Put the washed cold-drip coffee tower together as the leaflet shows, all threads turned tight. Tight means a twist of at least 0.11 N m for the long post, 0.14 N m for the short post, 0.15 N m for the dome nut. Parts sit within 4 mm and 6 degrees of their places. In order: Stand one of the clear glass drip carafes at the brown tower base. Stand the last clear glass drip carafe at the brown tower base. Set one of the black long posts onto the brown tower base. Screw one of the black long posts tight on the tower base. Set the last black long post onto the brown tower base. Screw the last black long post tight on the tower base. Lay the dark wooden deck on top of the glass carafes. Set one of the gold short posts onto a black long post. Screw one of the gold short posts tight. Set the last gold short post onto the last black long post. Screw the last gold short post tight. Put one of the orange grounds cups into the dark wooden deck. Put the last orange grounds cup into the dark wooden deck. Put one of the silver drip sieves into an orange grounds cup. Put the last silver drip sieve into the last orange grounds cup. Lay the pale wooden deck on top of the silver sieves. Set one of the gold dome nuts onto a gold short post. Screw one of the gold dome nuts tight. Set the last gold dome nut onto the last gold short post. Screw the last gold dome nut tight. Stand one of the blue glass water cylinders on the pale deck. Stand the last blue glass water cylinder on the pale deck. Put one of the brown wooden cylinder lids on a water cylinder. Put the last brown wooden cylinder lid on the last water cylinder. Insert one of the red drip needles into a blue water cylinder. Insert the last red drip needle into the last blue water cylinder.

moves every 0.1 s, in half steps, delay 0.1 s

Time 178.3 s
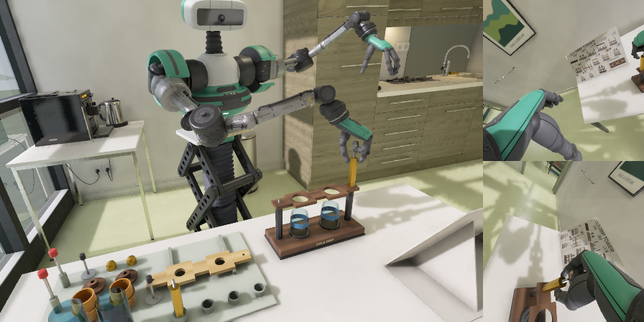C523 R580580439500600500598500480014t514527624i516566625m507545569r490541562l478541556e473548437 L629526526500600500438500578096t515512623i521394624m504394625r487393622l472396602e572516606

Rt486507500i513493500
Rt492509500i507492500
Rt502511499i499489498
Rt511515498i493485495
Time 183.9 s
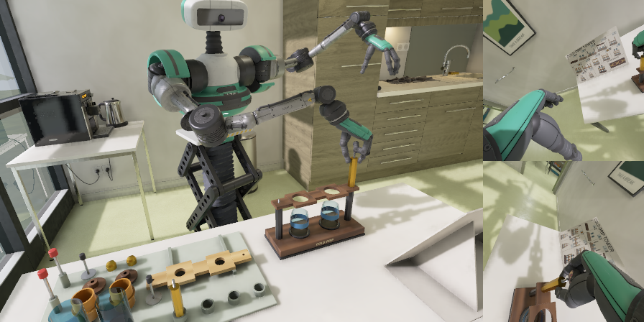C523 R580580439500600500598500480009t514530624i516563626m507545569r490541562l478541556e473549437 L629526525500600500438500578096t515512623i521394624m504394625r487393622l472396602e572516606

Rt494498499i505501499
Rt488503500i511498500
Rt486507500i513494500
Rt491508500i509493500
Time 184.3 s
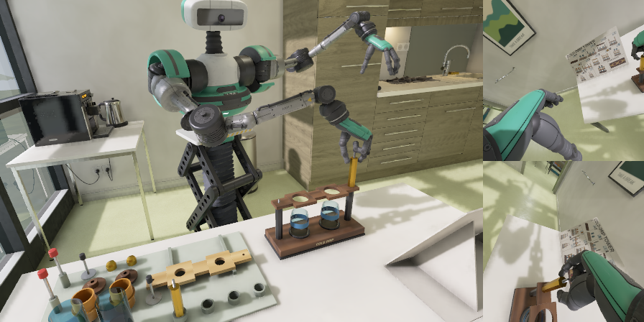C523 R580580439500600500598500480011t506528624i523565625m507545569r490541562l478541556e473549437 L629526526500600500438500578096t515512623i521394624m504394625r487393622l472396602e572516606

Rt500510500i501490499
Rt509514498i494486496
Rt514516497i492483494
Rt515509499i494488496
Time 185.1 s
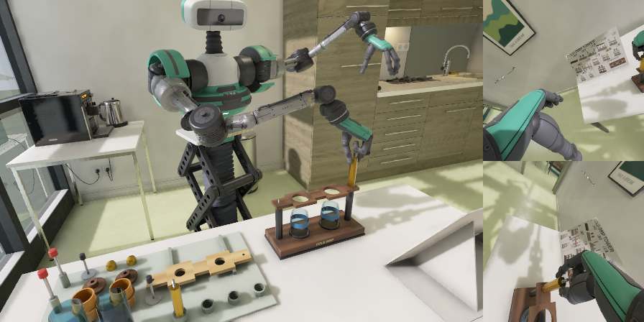C523 R580580439500600500598500480003t506534624i525559626m507545569r490541562l478541556e473548437 L629526525500600500438500578096t515512623i521394624m504394625r487393622l472396602e572516606

Rt513516494
Rt512517493i496484493
Rt511519493
hold
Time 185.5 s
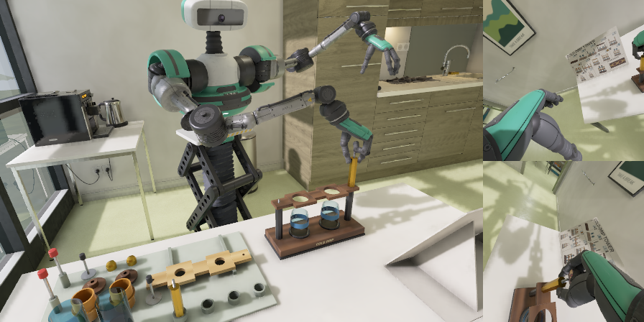C523 R580580439500600500598500480007t512531624i518561626m507545569r490541562l478541556e473549437 L629526526500600500438500578096t515512623i521394624m504394625r487393622l472396602e572516606

Rt502499500i499501500
Rt500496500i499504500
Ri499505500
Rt496498499i503503499
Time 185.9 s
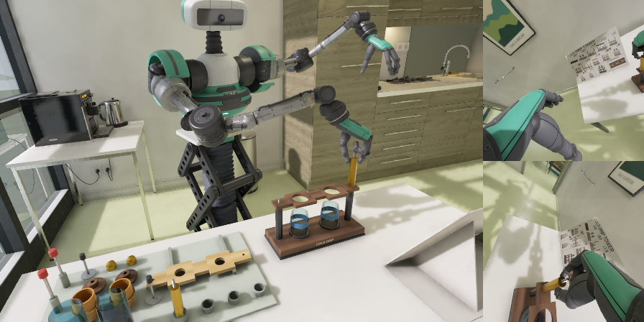C523 R580580439500600500598500480011t515528624i515564625m507545569r490541562l478541556e473549437 L629526526500600500438500578096t515512623i521394624m504394625r487393622l472396602e572516606

Rt490501500i509499500
Rt486505500i513495500
Rt487507500i511493500
Rt496509499i504491499
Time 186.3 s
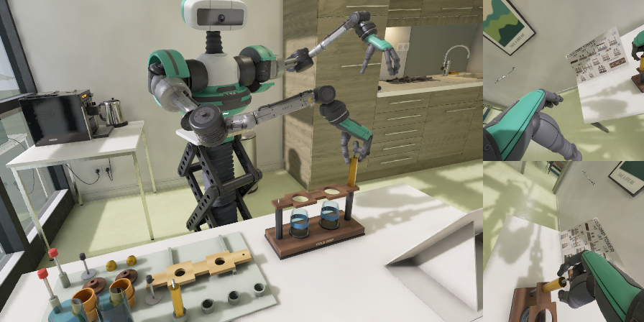C523 R580580439500600500598500480009t503530624i526563625m507545569r490541562l478541556e473549437 L629526526500600500438500578096t515512623i521394624m504394625r487393622l472396602e572516606

Rt506513499i496487497
Rt513516498i492484495
Rt515510499i493487496
Rt515509498
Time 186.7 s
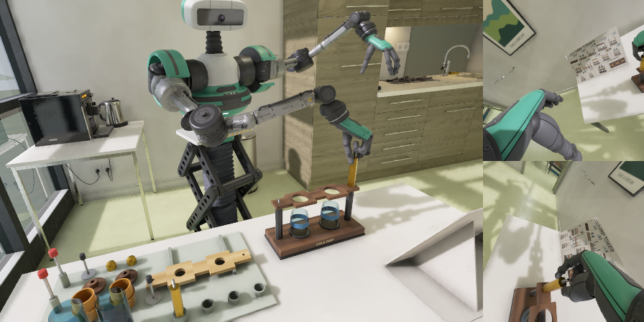C523 R580580439500600500598500480000t502538624i526557625m507545569r490541562l478541556e473549437 L629526526500600500438500578096t515512623i521394624m504394625r487393622l472396602e572516606

Ri495488495
Rt513511496i495487493
Rt513513495i495486493
Rt513515494i496485493
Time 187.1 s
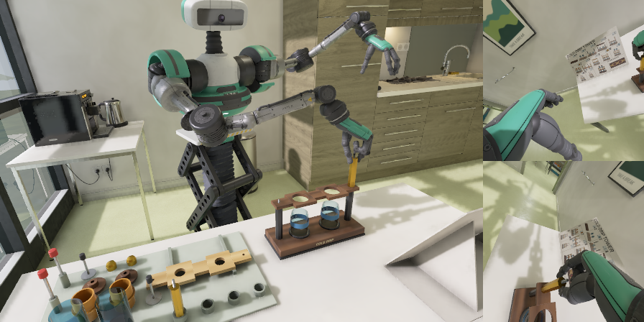C523 R580580439500600500598500480003t507534624i523560626m507545569r490541562l478541556e473548437 L629526526500600500438500578096t515512623i521394624m504394625r487393622l472396602e572516606

Ri497484493
Rt511518493i497483493
hold
Rt503500499i497500500
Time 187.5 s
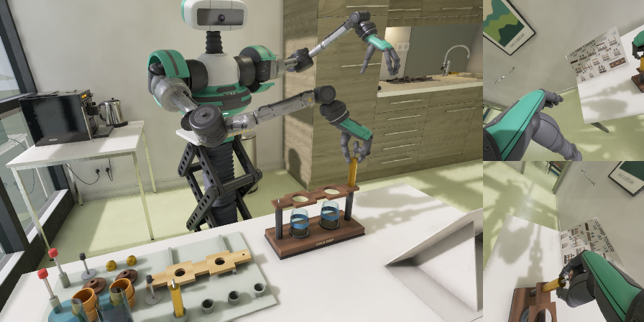C523 R580580439500600500598500480007t513531624i516562625m507545569r490541562l478541556e473549437 L629526525500600500438500578096t515512623i521394624m504394625r487393622l472396602e572516606

Rt502497499i500503500
Rt501496500i499505500
Rt498497500i501503500
Rt492499500i507500500
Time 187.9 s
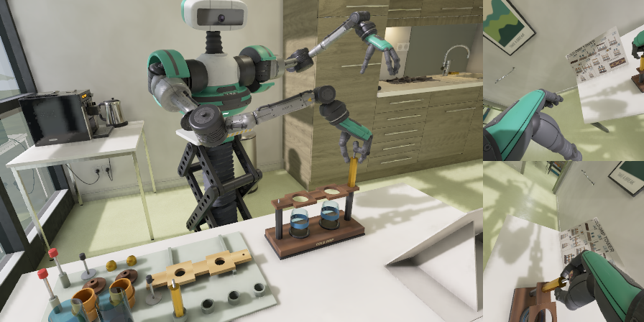C523 R580580439500600500598500480012t515528624i515566625m507545569r490541562l478541556e473549437 L629526526500600500438500578096t515512623i521394624m504394625r487393622l472396602e572516606

Rt487504500i512496500
Rt487507500i513493500
Rt492508500i507492499
Rt502511499i499490498
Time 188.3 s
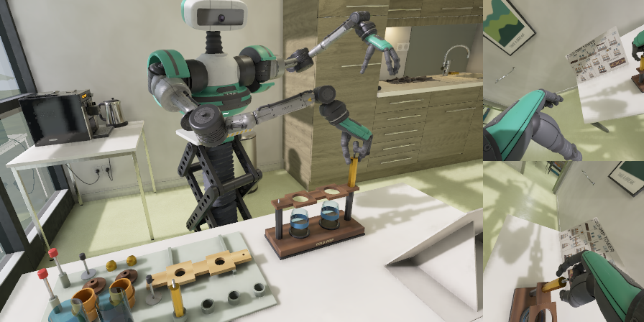C523 R580580439500600500598500480007t501531624i528561626m507545569r490541562l478541556e473549437 L629526526500600500438500578096t515512623i521394624m504394625r487393622l472396602e572516606

Rt511515498i493485495
Rt514516497i492484494
Rt515509499i494488496
Rt515510498i495488495
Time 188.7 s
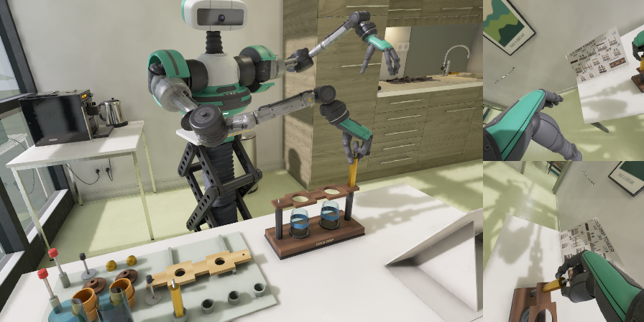C523 R580580439500600500598500480000t502537624i526557625m507545569r490541562l478541556e473549437 L629526526500600500438500578096t515512623i521394624m504394625r487393622l472396602e572516606

Rt515511497
Rt514513495i495486493
Rt513515494i494485493
Ri495484493
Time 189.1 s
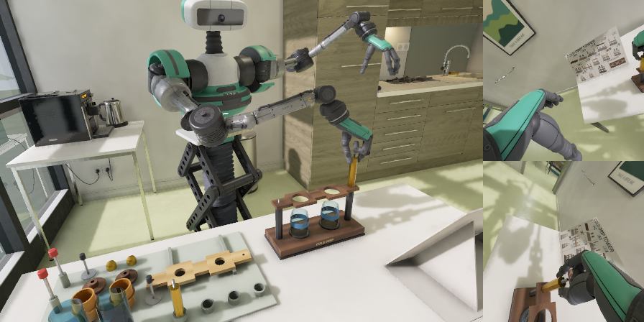C523 R580580439500600500598500480004t508533624i523560626m507545569r490541562l478541556e473548437 L629526525500600500438500578096t515512623i521394624m504394625r487393622l472396602e572516606

Rt511518493i497483493
Rt510519493
hold
Rt501499499i499502500
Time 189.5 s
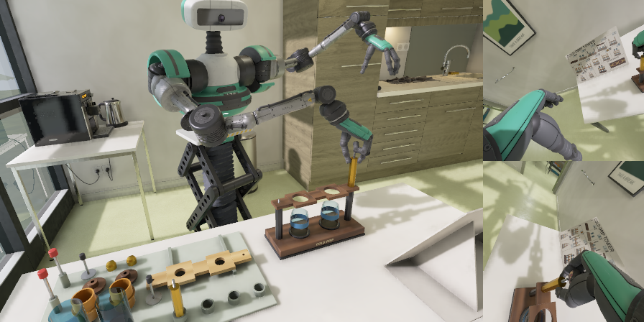C523 R580580438500600500598500480007t515531624i516562625m507545569r490541562l478541556e473549437 L629526525500600500438500578096t515512623i521394624m504394625r487393622l472396602e572516606

Rt500496499i500505500
Rt499496500
Rt494498500i504502500
Rt489502500i510498500
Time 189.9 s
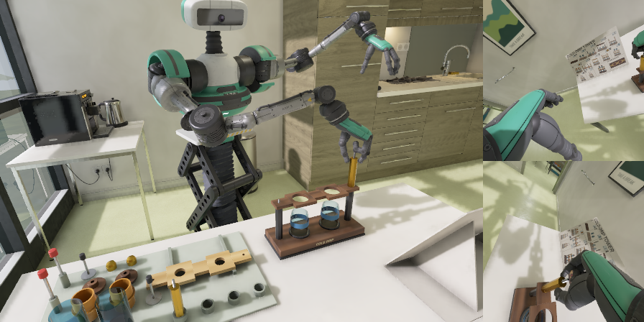C523 R580580439500600500598500480013t515527624i516566625m507545569r490541562l478541556e473549437 L629526526500600500438500578096t515512623i521394624m504394625r487393622l472396602e572516606

Rt486506500i513494500
Rt489508500i510492500
Rt498510500i503491499
Rt508513498i495487496
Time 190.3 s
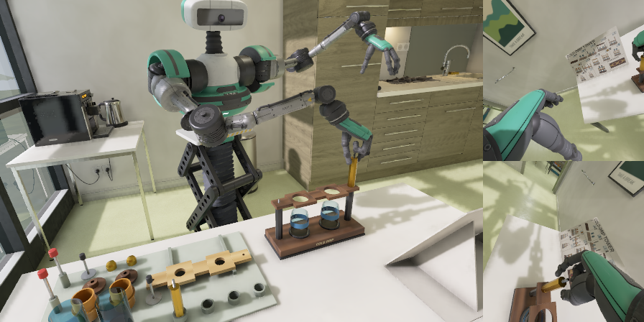C523 R580580439500600500598500480004t500533624i529560625m507545569r490541562l478541556e473549437 L629526526500600500438500578096t515512623i521394624m504394625r487393622l472396602e572516606

Rt514516497i492484494
Rt515509498i493487495
Ri494488495
Rt514510498
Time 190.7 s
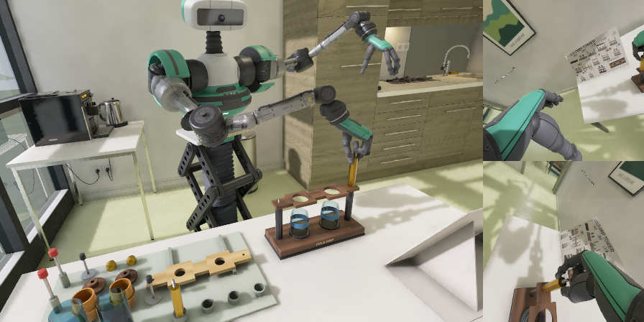C523 R580580439500600500598500480000t503536624i526557625m507545569r490541562l478541556e473549437 L629526526500600500438500578096t515512623i521394624m504394625r487393622l472396602e572516606

Rt514512496i495487494
Rt514514495i495486493
Rt514515494i495485493
Ri495484493
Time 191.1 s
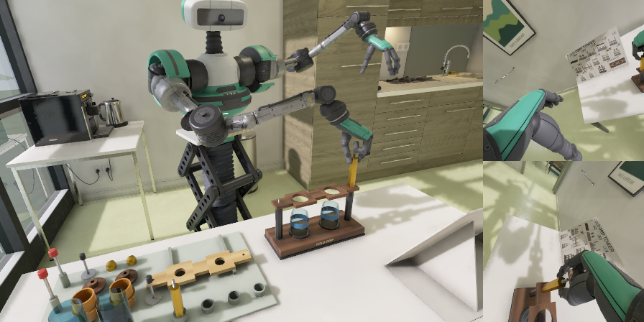C523 R580580438500600500598500480004t508533624i523560625m507545569r490541562l478541556e473549437 L629526525500600500438500578096t515512623i521394624m504394625r487393622l472396602e572516606

Rt512518493
hold
Rt503500499i499501500
Rt501497499i499504500
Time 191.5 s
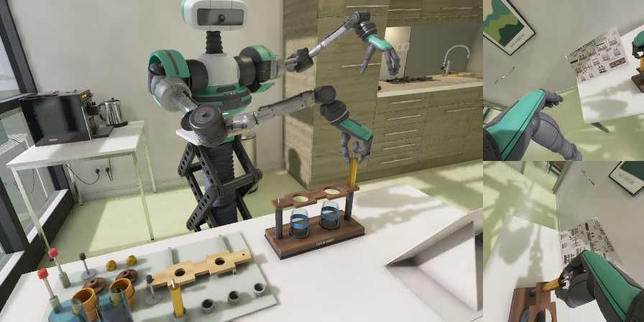C523 R580580438500600500598500480007t515531624i516562625m507545569r490541562l478541556e473549437 L629526525500600500438500578096t515512623i521394624m504394625r487393622l472396602e572516606

Rt500496499i499505500
Rt497497500i502503500
Rt491500500i508500500
Rt486505500i512495500
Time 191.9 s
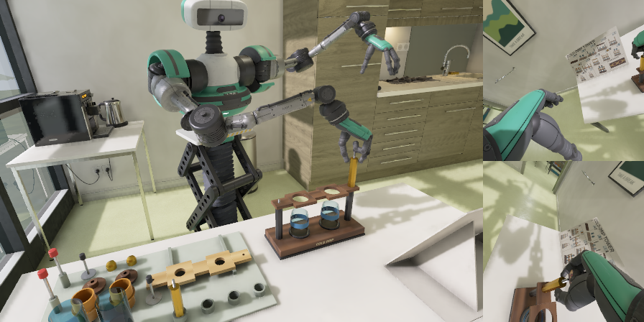C523 R580580439500600500598500480014t513527623i516567625m507545569r490541562l478541556e473549437 L629526526500600500438500578096t515512623i521394624m504394625r487393622l472396602e572516606

Rt486508500i512493500
Rt494509500i506492499
Rt504512500i498489498
Rt513515498i493484495
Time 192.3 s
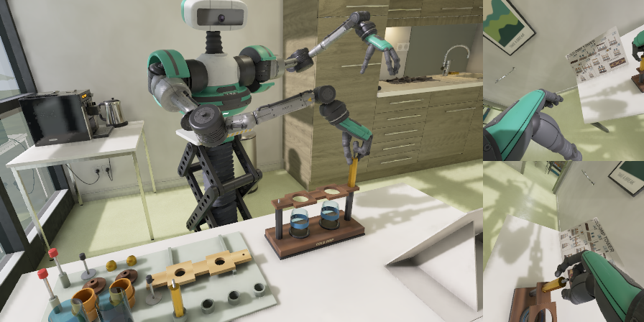C523 R580580439500600500598500480002t499535624i529559625m507545569r490541562l478541556e473549437 L629526526500600500438500578096t515512623i521394624m504394625r487393622l472396602e572516606

Rt513515497i492484494
Rt515509498i494488495
Rt515509498i494488495
Rt515511497
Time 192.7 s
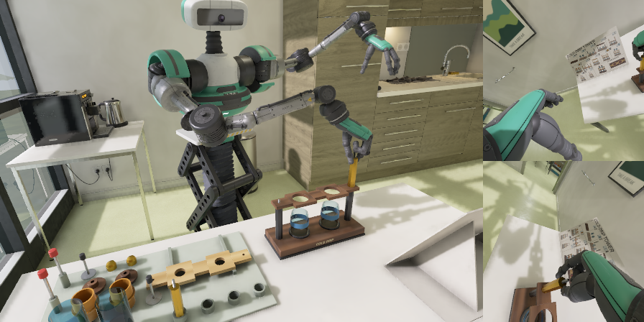C523 R580580439500600500598500480000t503536624i525557625m507545569r490541562l478541556e473549437 L629526526500600500438500578096t515512623i521394624m504394625r487393622l472396602e572516606

Rt515513496i495486494
Rt514515494i495486493
Rt515516494i496485493
Rt514517493i497484493
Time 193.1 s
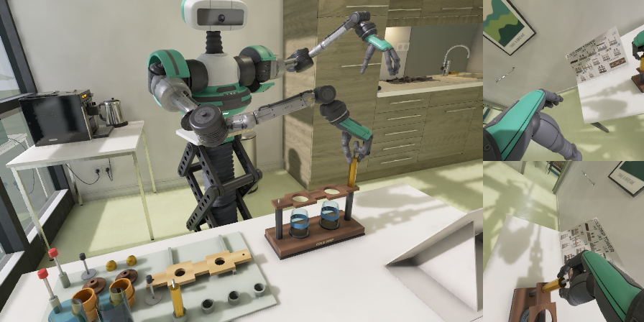C523 R581580439500600500598500480004t506533624i521560625m507545569r490541562l478541556e473549437 L629526526500600500438500578096t515512623i521394624m504394625r487393622l472396602e572516606

hold
Ri499483494
Rt508497500i497504500
Rt507494500i497506500
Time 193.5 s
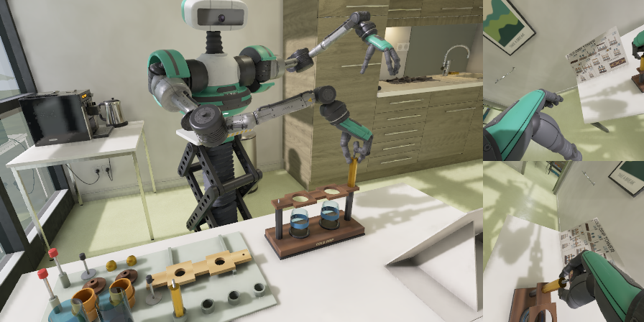C523 R581580439500600500598500480006t508532623i517561625m507545569r490541562l478541556e473549437 L629526526500600500438500578096t515512623i521394624m504394625r487393622l472396602e572516606

Rt504495500i500505500
Rt495498500i505502500
Rt488503500i511497500
R500500500t486507500i513494500
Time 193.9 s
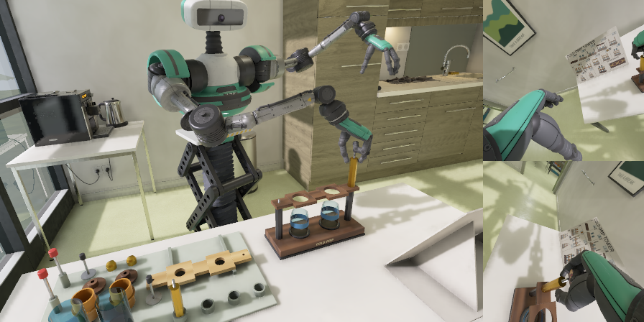C523 R580580439500600500598500480013t511527623i518566625m507545569r490541562l478541556e473549437 L629526526500600500438500578096t515512623i521394624m504394625r487393622l472396602e572516606

Rt491508500i509492499
Rt500510500i501490499
Rt509514499i494486496
Rt514516497i492483494
